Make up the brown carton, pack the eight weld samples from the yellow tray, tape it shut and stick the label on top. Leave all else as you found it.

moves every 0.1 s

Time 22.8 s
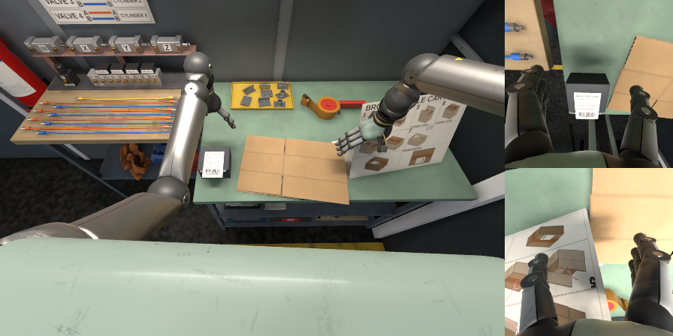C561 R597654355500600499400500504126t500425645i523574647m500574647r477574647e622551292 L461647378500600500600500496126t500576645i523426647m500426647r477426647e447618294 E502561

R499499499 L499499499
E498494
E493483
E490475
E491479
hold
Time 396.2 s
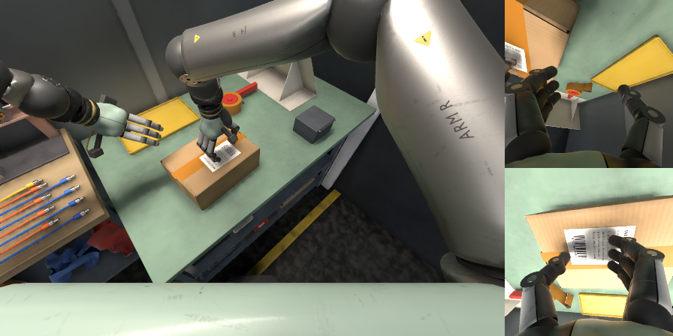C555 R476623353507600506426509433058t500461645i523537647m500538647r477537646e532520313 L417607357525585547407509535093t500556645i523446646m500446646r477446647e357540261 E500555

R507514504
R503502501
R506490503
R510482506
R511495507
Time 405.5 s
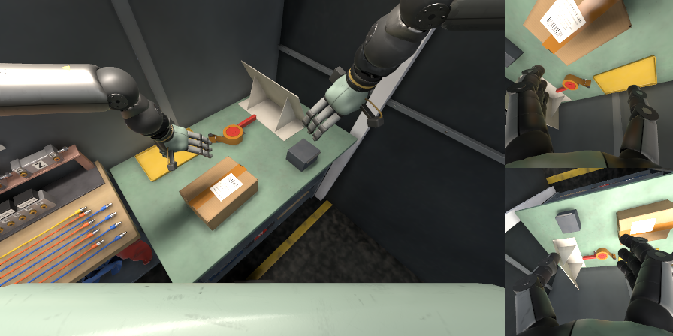C555 R550595352491596528416507447092t500444645i523554647m500554647r477554646e614509286 L447632356509594533401513490126t500573646i523427647m500426647r477426647e381534299 E500555

R534509495507505507500 L539528500492484499500
R534509494507505507500 L539528499492485500500e549513535
R533509494508506507500e535538468 L539528499492485500500e548515530
R533508494508506507500 L538527499493485499500e546520525
R532508494508505506500 L537527499493485499500e543523520
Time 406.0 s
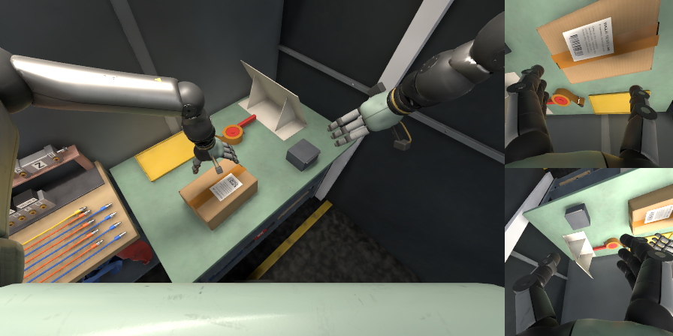C556 R568600350482589542410502456092t500444645i523554647m500554647r477554646e634527268 L468648356502598520409510460126t500575645i523426647m500426647r477426647e406542316 E500555

R521505495506503504500e517528474 L525519498495489499500e533517513
R507502497e506513491 L509507498
Re500501501
R496498500
L498499500500500500500
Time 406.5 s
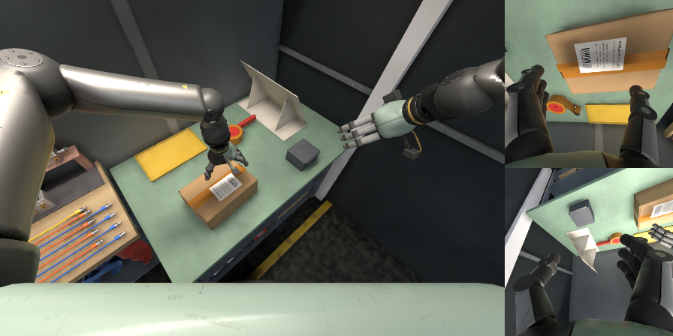C555 R574602349480586548409501459092t500444645i523554647m500554647r477554646e639535261 L474653356501599515413508451126t500575645i523426647m500426647r477426647e414546319 E500555

hold
hold
R499499499 L500499498
hold
R497499499
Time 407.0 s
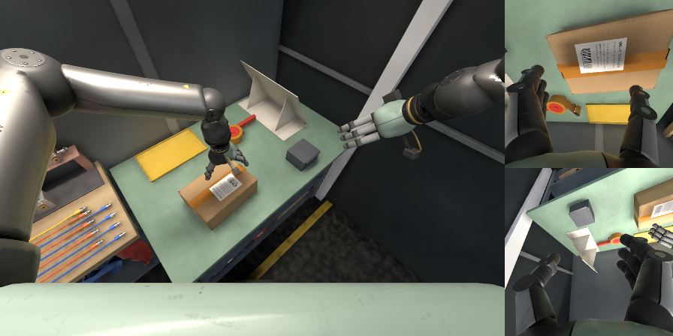C555 R574602349480586547409501459092t500444645i523554647m500554647r477554646e638535261 L475653356500599515413508451126t500575645i523426647m500426647r477426647e414546319 E500555

hold
hold
B501499499
B504494498
B510485497
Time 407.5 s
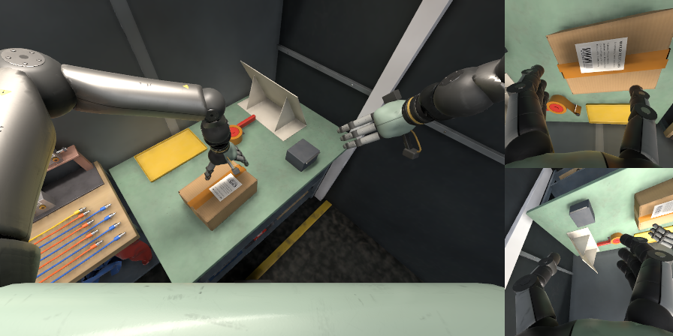C555 R574602350480586548409501459092t500444645i523554647m500554647r477554646e639535261 L475653356501599515413508451126t500575645i523426647m500426647r477426647e415547320 E500555

B517475496
B523465493
B528458491
B532453491
B535448490
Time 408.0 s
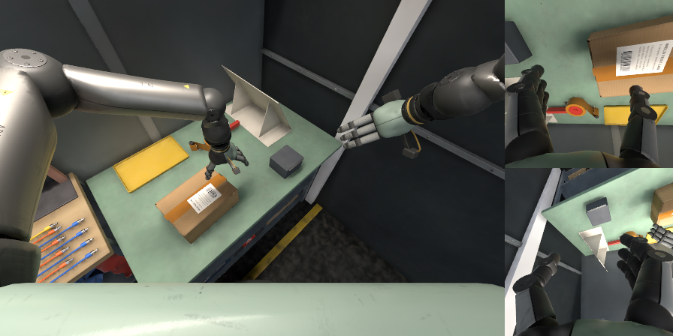C555 R574602350480586547409501459092t500444645i523554647m500554647r477554646e639535261 L475653356501599515413508451126t500575645i523426647m500426647r477426647e415547320 E500555

B535446490
B535446490
B535447490
B532452490
B529456491
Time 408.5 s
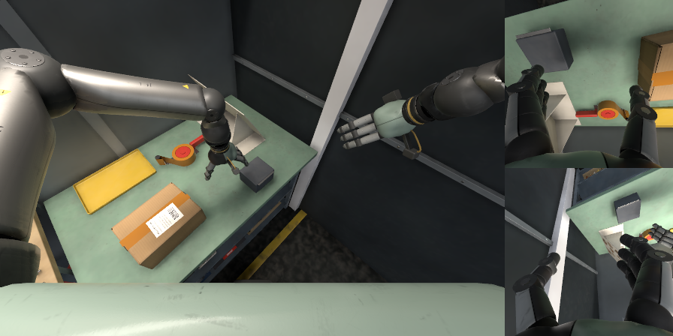C556 R573602349479586547409501459092t500444645i523554647m500554647r477554646e638535260 L474653355500599515413508451126t500575645i523426647m500426647r477426647e413546319 E500555

B525462492
B520471494
B514480496
B507490498
hold
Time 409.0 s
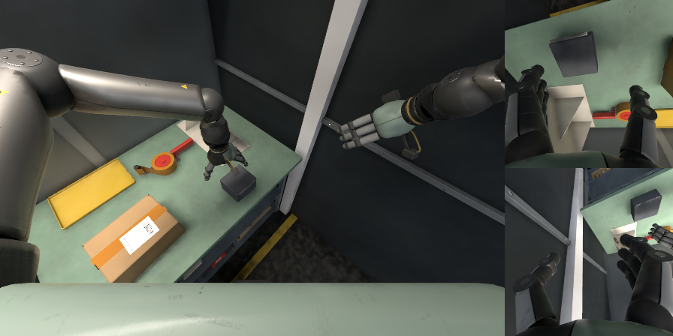C556 R572602349479586547409501459092t500444645i523554647m500554647r477554646e637534260 L473653355500599515413508451126t500575645i523426647m500426647r477426647e412546318 E500555

hold
hold
hold
hold
hold
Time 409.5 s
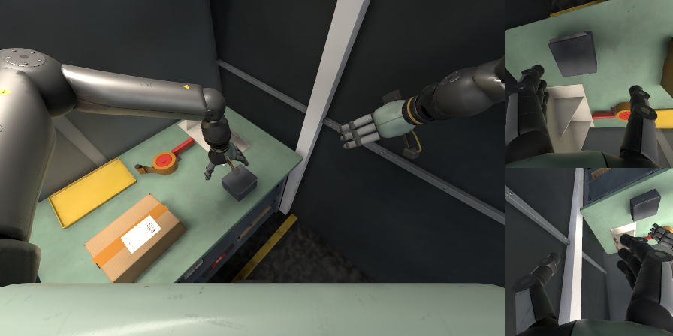C555 R574602350480586547409501459092t500444645i523554647m500554647r477554646e639535261 L475653356501599515413508451126t500575645i523426647m500426647r477426647e415547320 E500555

hold
hold
hold
R500499498 L501501499500499500500
R512502498503502502500 L513509500497495500500
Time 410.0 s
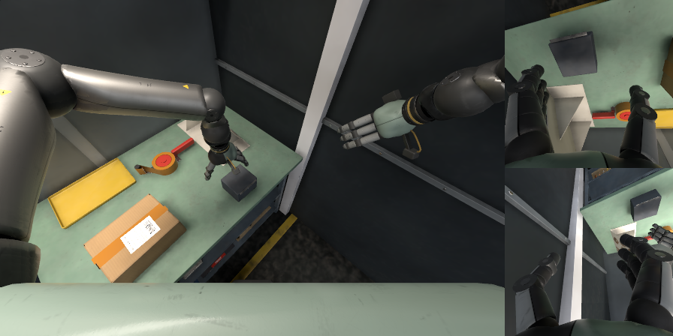C555 R574602349480586548409501459092t500444645i523554647m500554647r477554646e639535261 L475653356500599515414508450126t500575645i523426647m500426647r477426647e415547320 E500555

R524505498505503505500 L526518500495490499500
R530507497506504506500 L534522499494488499500
R531507496506504505500 L534522499494488499500
R529506496506504505500 L532522500494488499500
R524505496505504505500 L528521500494488499500
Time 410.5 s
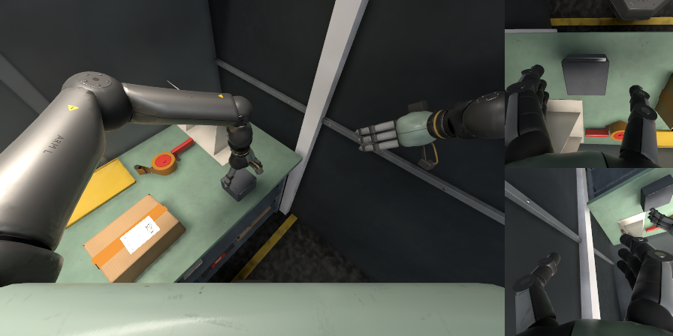C555 R588605349475578557406496465092t500444645i523554647m500554647r477554646e643550243 L491665356500600503426502433126t500575645i523426647m500426647r477426647e433558323 E500555

R513502497504503503500 L516512499
L504503499499498500500
R498498499
hold
L499499499501500499500
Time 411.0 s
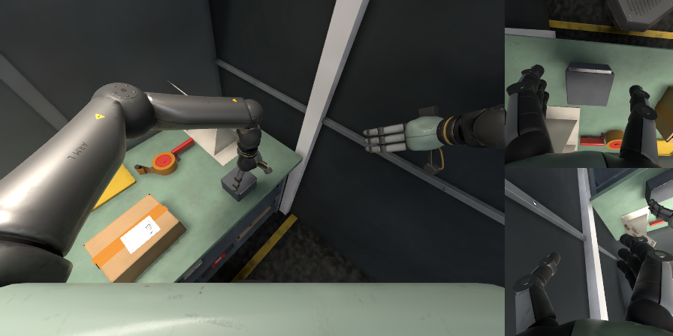C555 R592606349475575561406495467092t500444645i523554647m500554647r477554646e644554238 L496668356500600499431499428126t500575645i523426647m500426647r477426647e440562322 E500555

hold
hold
R498499499
hold
hold
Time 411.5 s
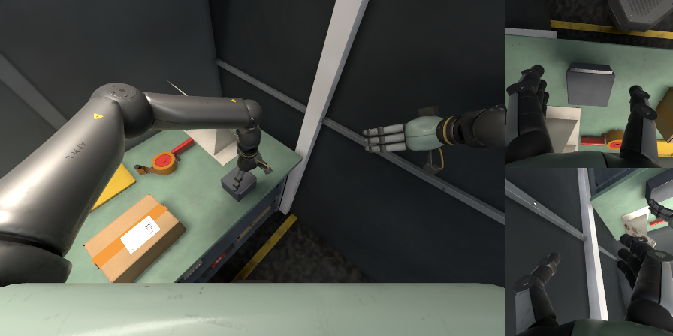C555 R592606349475575561406495468092t500444645i523554647m500554647r477554646e643554238 L496668356500600500431500428126t500575645i523426647m500426647r477426647e439562323 E500555

R498498498
hold
L493505504
R499499499 L482517513e501508499
L473525519500499501500e502513498
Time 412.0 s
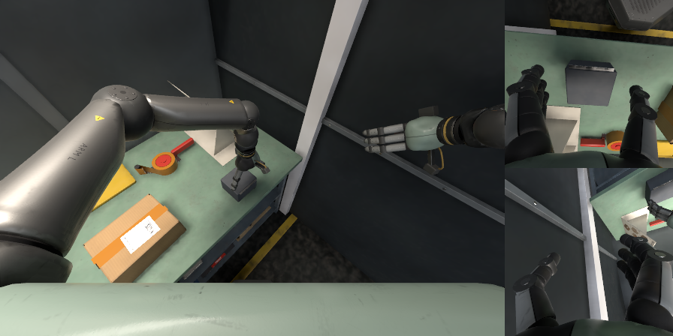C555 R592606349475575561406495468092t500444645i523554647m500554647r477554646e643554238 L492672359500600500431500428126t500575645i523426647m500426647r477426647e438563323 E500555

L471527521e503514497
L478526515500499500500
L489526506
L497521500
L500513499
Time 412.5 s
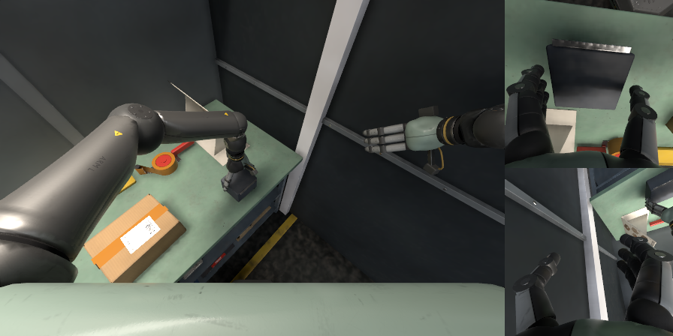C555 R592606348475575561406495468092t500444645i523554647m500554647r477554646e644554238 L484686365500600499432499427126t500575645i523426647m500426647r477426647e442572320 E500555

L499506499
hold
hold
hold
hold
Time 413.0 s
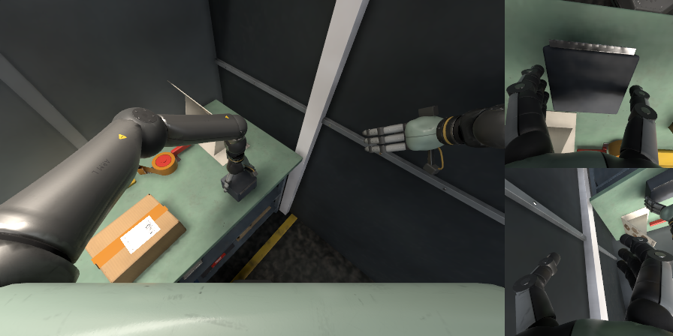C555 R592606349475575561406495467092t500444645i523554647m500554647r477554646e644554238 L484688366500600500432500427126t500575645i523426647m500426647r477426647e442573320 E500555

hold
hold
L500498499
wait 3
Lt500497500i500503500m500503500r500503500
Lt500493500i500507500m500507500r500507500
Lt500491500i500510500m500510500r500510500
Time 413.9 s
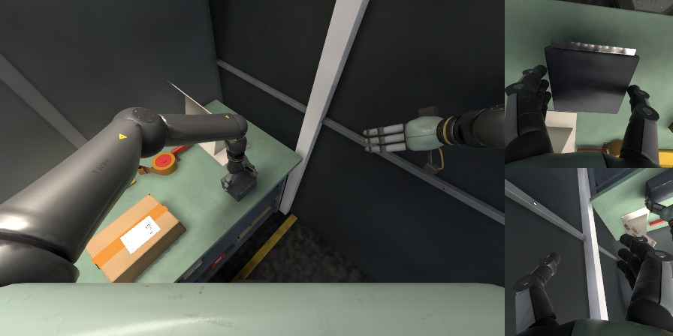C555 R592606349475575561406495468092t500444645i523554647m500554647r477554646e644554238 L484687366500600500432500427122t500571646i523432647m500431647r477432647e442573320 E500555

Lt500491500r500507500
Lt500493502i500502501m500502501r500502501
Lt500478505i500509503m500509503r500509503
Lt500462504i500517504m500517504r500518504
Lt500460503i500519504m500519504r500520504
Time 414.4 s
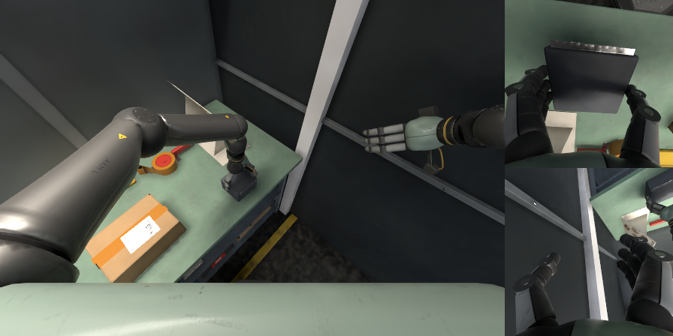C555 R592606349475575561406495467092t500444645i523554647m500554647r477554646e644554238 L484687366499600500432499427114t500566646i523435648m500435648r477434647e442573320 E500555

Lt500459501i500521503m500522503r500522503
Lt500459500
L499500499i500521502
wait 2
L499498499
L499495499
L499492499
L499487499
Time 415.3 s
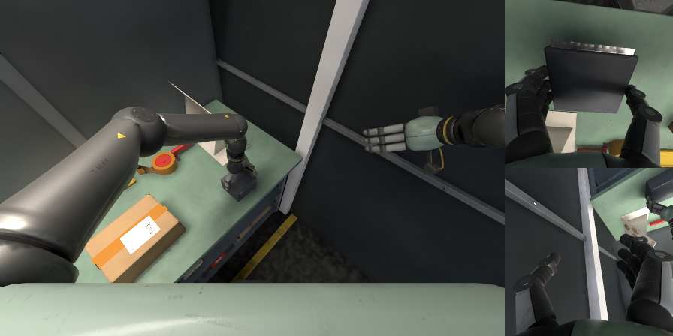C556 R592606348475575561406495468092t500444645i523554647m500554647r477554646e644554238 L484687365499600500432499427114t500566646i523435647m500435648r477435648e442573320 E500555

L498478498
L498469498
L499466498
L498462496
L498463497
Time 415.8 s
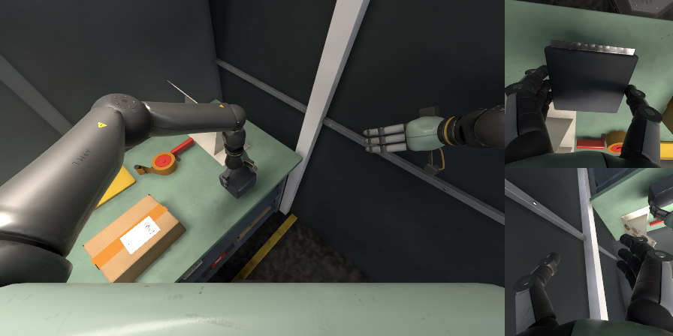C556 R592606348475575561406495467092t500444645i523554647m500554647r477554646e644555237 L484676364500600500432500427114t500566646i523435647m500435648r477435648e436565321 E500555

L497467498
L497471497e496481502
L498470497
L498469497
L498471496
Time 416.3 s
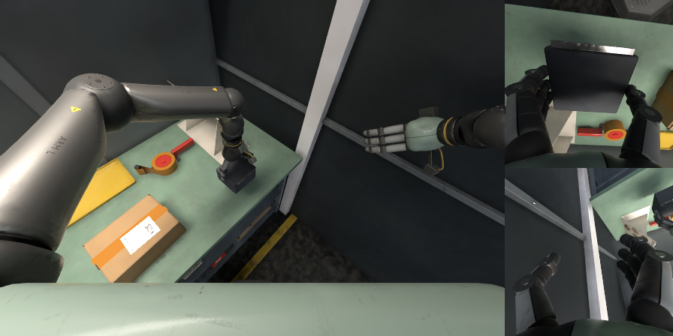C556 R592606348475575561406495467092t500444645i523554647m500554647r477554646e644555237 L483663363500600500432500427114t500566646i523435647m500435648r477435648e431557322 E500555

L497471496
L496472496
L493475493
L489480489
L484485483
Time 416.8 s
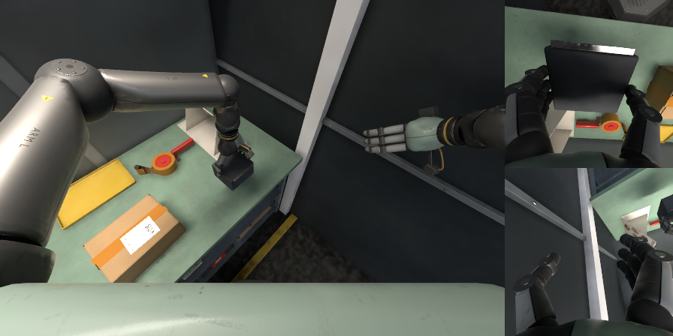C556 R592606348475575561406495467092t500444645i523554647m500554647r477554646e644555237 L480653361500600500432500427114t500566646i523435647m500435648r477435648e425551321 E500555

L480490480
Re500498504 L478492479e477496495
Re500499504 L478492479e478496494
Re501498504 L478493478e477496493
Re501497504 L478493478e478496492
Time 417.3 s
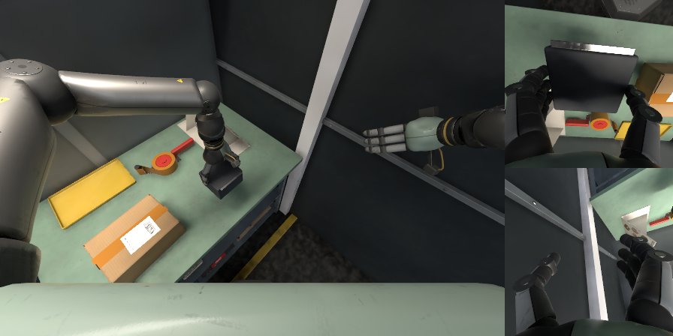C556 R592606348475575561406495467092t500444645i523554647m500554647r477554646e644555237 L469653351500600500432500427114t500566646i523435647m500435648r477435648e411550318 E500555

Re501497504 L478493478e478496491
L478492479e477493490
L478492478e477493489
L478492479e477496488
Re499499504 L478493478e479500488
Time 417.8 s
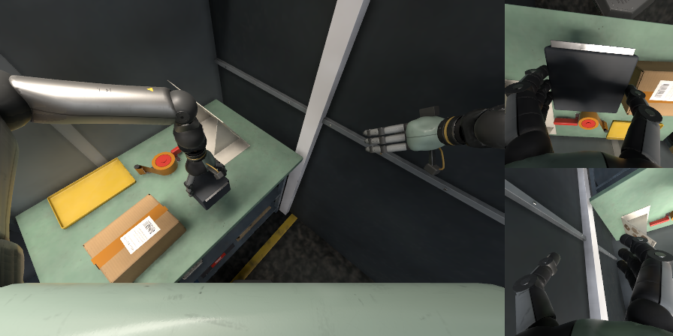C556 R592606348475575561406495468092t500444645i523554647m500554647r477554646e644555237 L457652340500600500432500427114t500566646i523435647m500435648r477435648e397548312 E500555

Re500497504 L478493478e479499487
L478493479e479495486
L478493478e479494485
L479492479e479496484
L479493478e479497483
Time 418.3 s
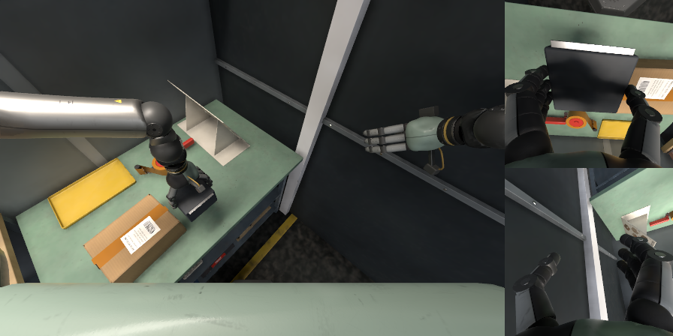C556 R592606348475575561406495467092t500444645i523554647m500554647r477554646e644555237 L446652329500600500432500427114t500566646i523435647m500435648r477435648e385548303 E500555

L478493478e480497482
L479492479e480497481
Re501494503 L480493479e481497479
L479493478
L479493479
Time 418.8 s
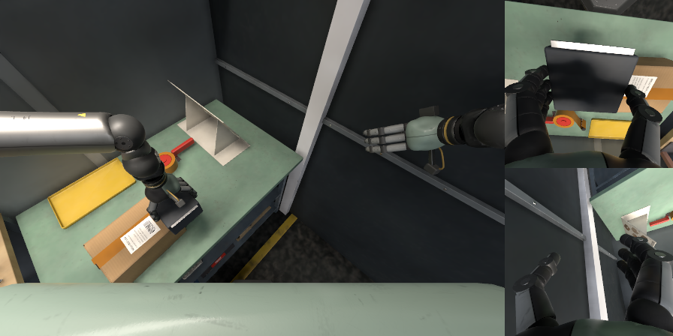C556 R592606348475576560406495467092t500444645i523554647m500554647r477554646e644554237 L434652319500600500432500427114t500566646i523435647m500435648r477435648e374548292 E500555

L481493480
L488493487
hold
hold
hold
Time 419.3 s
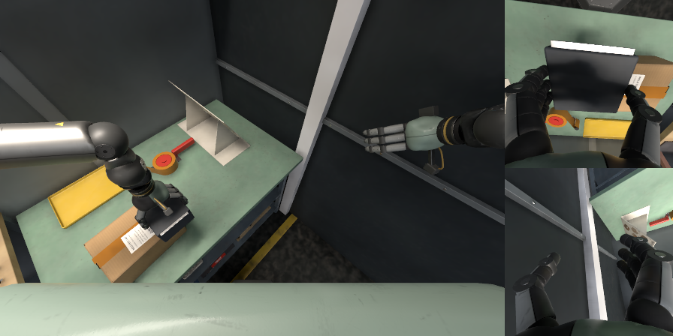C555 R592606349475575561406495467092t500444645i523554647m500554647r477554646e645554238 L428652314500600500432500427114t500566646i523435647m500435648r477435648e369549287 E500555

hold
hold
L501492497
hold
hold
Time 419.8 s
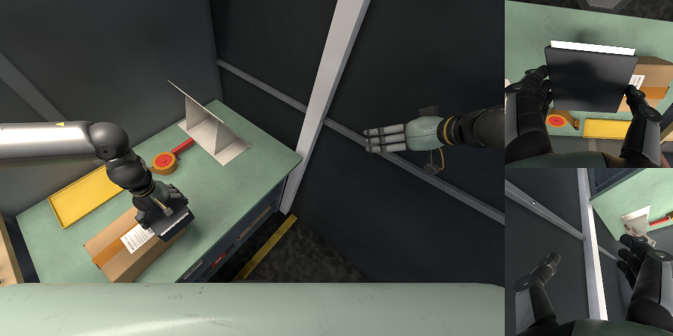C555 R592606348475575561406495467092t500444645i523554647m500554647r477554646e645554238 L429652314499600500432500427114t500566646i523435647m500435648r477435648e369549287 E500555

L501493499
hold
hold
L492492490
L483492481
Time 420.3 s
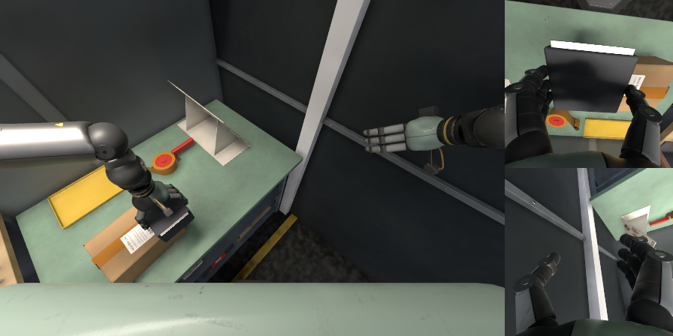C556 R592606348475576561406495468092t500444645i523554647m500554647r477554646e644554237 L427652312500600500432500427114t500566646i523435647m500435648r477435648e367549284 E500555

L477493476
L478493477
L479493478499501500500
L480493480
L480493480500500500500
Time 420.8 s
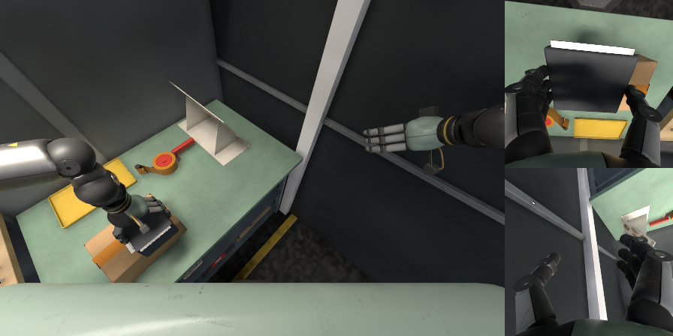C555 R592606349475575561406495467092t500444645i523554647m500554647r477554646e645554238 L416652302500600500431500428114t500566646i523435647m500435648r477435648e359551268 E500555

L480493479
L480493479
L479492478
L480492479
L481493479
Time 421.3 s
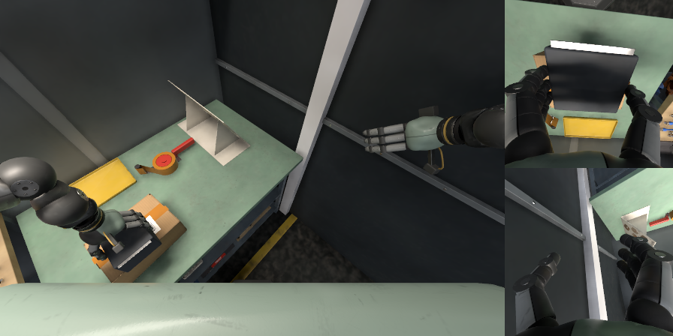C555 R593606349475575561406495467092t500444645i523554647m500554647r477554646e645554238 L404652291500600500431500427114t500566646i523435647m500435648r477435648e353554245 E500555

L481493480
L480493479
L481493479500500500500e503501464
L481493479e503494465
L480493479e505492466
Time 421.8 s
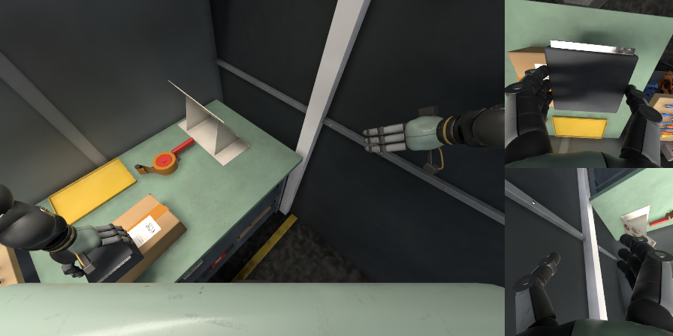C555 R593606349475575561406495467092t500444645i523554647m500554647r477554646e645554239 L392652280500600500431500427114t500566646i523435647m500435648r477435648e354555224 E500555

L480493479e506490468
L480492479e505488471
L481492479e508490471
L481493479e509496472
L481493479
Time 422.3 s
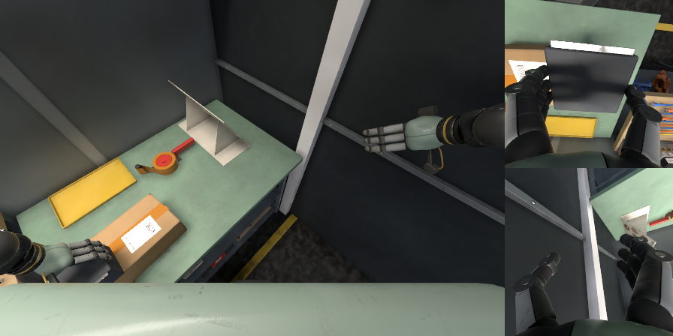C555 R593606349475575561406495467092t500444645i523554647m500554647r477554646e645554239 L381652270500600500431500428114t500566646i523435647m500435648r477435648e358550207 E500555

L480493479
L480492479
L481492479
L481493479
L482495480
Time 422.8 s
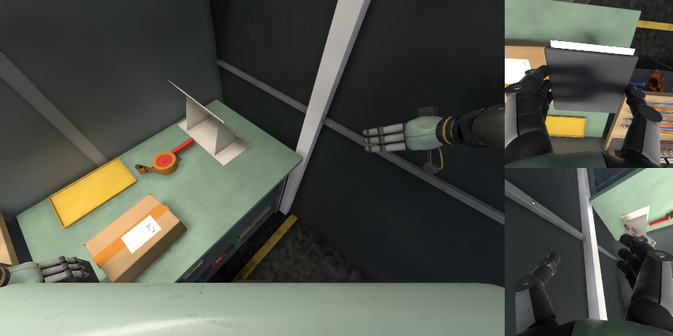C555 R593606349475575561406495467092t500444645i523554647m500554647r477554646e645554239 L369652259500600500431500428114t500566646i523435647m500435648r477435648e364547194 E500555

L482499481
L485510484e505501492
L490522488e500509500
L494533492e493513509
L496541494e491512513
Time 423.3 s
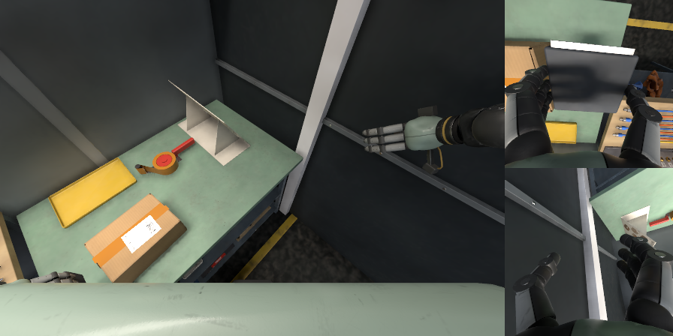C555 R593606349475575561406495468092t500444645i523554647m500554647r477554646e645554240 L361665252500600500431500427114t500566646i523435647m500435648r477435648e365550192 E500555

Re500501500 L498546495e489517520
L499543495e491515519
L500524497e495509512
Re499496500 L501507498e497505507
L503499499e500501501
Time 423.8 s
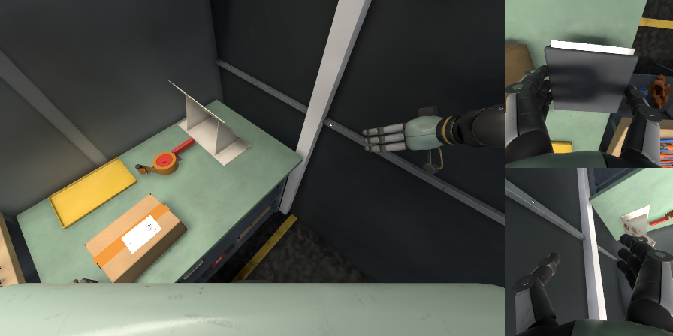C555 R593606349475575561406495467092t500444645i523554647m500554647r477554646e646553239 L360686251500600500431500427114t500566646i523435647m500435648r477435648e361557201 E500555

L503498498e500500500
L502496499e500499500
Le501500499
hold
hold
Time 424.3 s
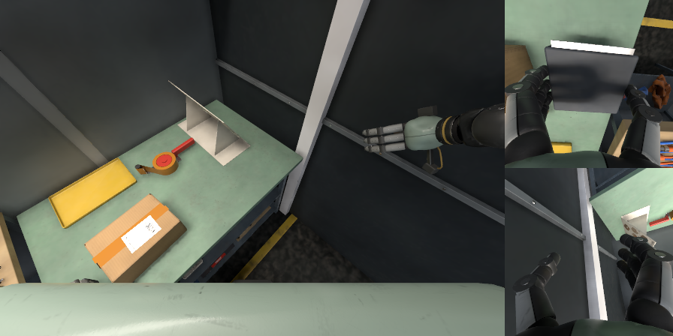C555 R592606349475575561406495467092t500444645i523554647m500554647r477554646e645553239 L359687251499600500431500427114t500566646i523435647m500435648r477435648e360558202 E500555

L501500499t500469502i500516502m500516502r500516502
Lt500490502i500505501m500505501r500505501
Lt500500501i500499500m500499500r500499500
Lt500500501
Lt500499500i500499500m500499500r500499500
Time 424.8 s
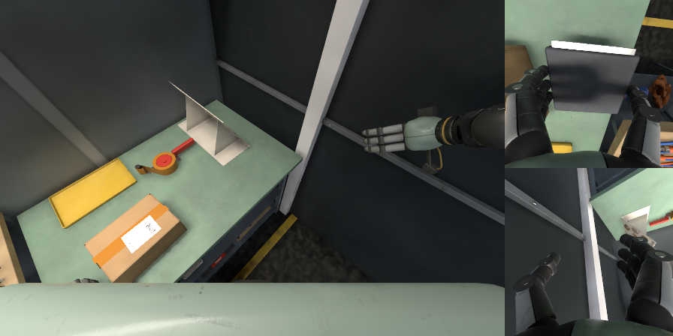C555 R592606349475575561406495467092t500444645i523554647m500554647r477554646e644553239 L359688251499600500431500427118t500570645i523434647m500434647r477433647e359558203 E500555

Lt500499500i500499500m500499500r500499500
Lt500501500i500497500m500497500r500497500
Lt500507500i500494500m500495500r500495500
Lt500508499i500494500m500495500r500495500
Lt500505500
Lt500501500m500498500
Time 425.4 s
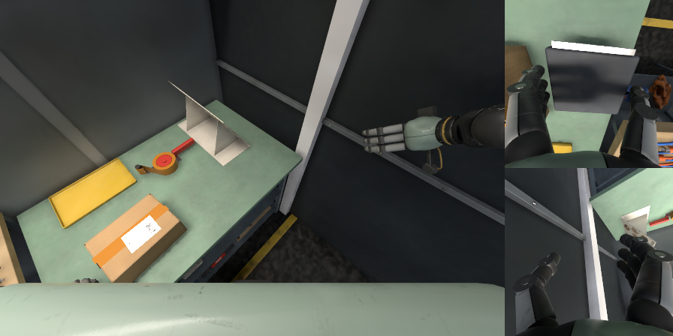C555 R592606349475575561406495467092t500444645i523554647m500554647r477554646e644553239 L359688251500600500431500427126t500577645i523427647m500427647r477427647e360558203 E500555

hold
Lt500498500
Lr500499500
L501497499
L501485499
L502472498e508491482
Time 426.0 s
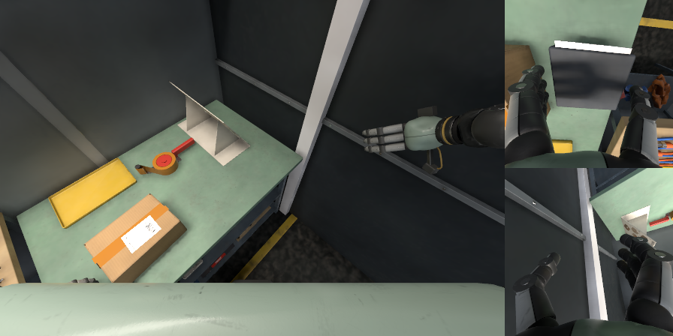C555 R592606349475575561406495467092t500444645i523554647m500554647r477554646e645553239 L359683251500600500431500427126t500575645i523427647m500426647r477425647e360556201 E500555

L509468491e512488474
L517469483e516486471
L521471479e517483472
L521473481e517483475
L512483488e511490485
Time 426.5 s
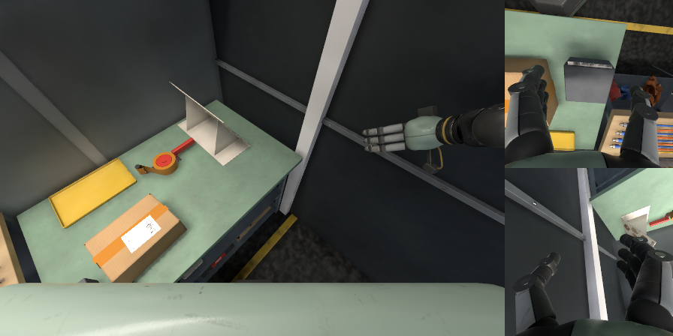C555 R592606350475575561406495467092t500444645i523554647m500554647r477554646e644553240 L368668243499600500431500427126t500575645i523427647m500426647r477425647e368548187 E500555

hold
L500500500
hold
hold
hold
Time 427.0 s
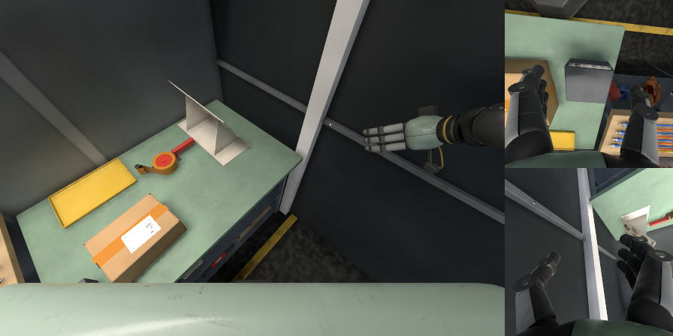C555 R592606349475575561406495467092t500444645i523554647m500554647r477554646e645553239 L368667242500600500431500427126t500575645i523427647m500426647r477425647e370547185 E500555

hold
L500500500
hold
L500500500
hold
hold
